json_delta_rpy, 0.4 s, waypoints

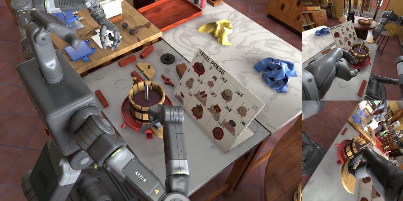R 276 -190 209, 9 0 -100, 13 99 1, 4, tips 15 36 124, 24 54 125, 6 56 126, -10 43 56, -22 42 51. L 318 248 301, -47 -47 -75, -71 71 0, 21, tips 15 -29 124, 23 -65 125, 6 -65 125, -10 -40 66, -21 -39 60. Base. Camera -122 -719 1185, 36 51 -78, 81 -58 0

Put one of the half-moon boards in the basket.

{"right": {"position": {"x": 21.5, "y": 144.7, "z": 87.5}, "rotation": {"roll": 0.5, "pitch": -2.1, "yaw": 2.6}, "grip": 0.00, "thumb": {"thumb_x": 1.2, "thumb_y": 14.0, "thumb_z": -4.4}, "index": {"index_x": -1.3, "index_y": -6.8, "index_z": -2.4}, "middle": {"middle_x": 0.0, "middle_y": -7.6, "middle_z": -3.8}, "ring": {"ring_x": -0.2, "ring_y": -0.1, "ring_z": -0.1}, "little": {"little_x": 0.5, "little_y": -0.4, "little_z": 0.4}}, "left": {"position": {"x": 1.2, "y": 0.9, "z": -0.5}, "grip": 0.23, "thumb": {"thumb_x": 0.1, "thumb_y": 0.2, "thumb_z": 0.0}, "ring": {"ring_x": 0.0, "ring_y": 0.0, "ring_z": -0.9}, "little": {"little_x": 0.2, "little_y": 0.0, "little_z": 0.1}}, "base": {"forward": 0.1, "left": 0.1, "turn_left": 0.0}}
